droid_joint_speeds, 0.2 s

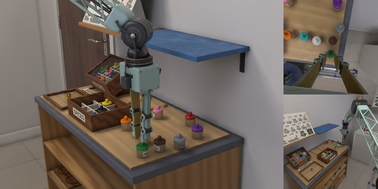R joints 47 57 69 0 54 -47, 697 -714 919, 0 0 -100, 1 -100 0, 33. Torso joints 152. Base. Camera 58 -1771 1480, 49 81 -33, 85 -53 -4

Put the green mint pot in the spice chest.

[0.00, 0.02, 0.00, 0.00, -0.02, 0.00, 0.82, 0.000, 0.000, 0.000, 0.00]
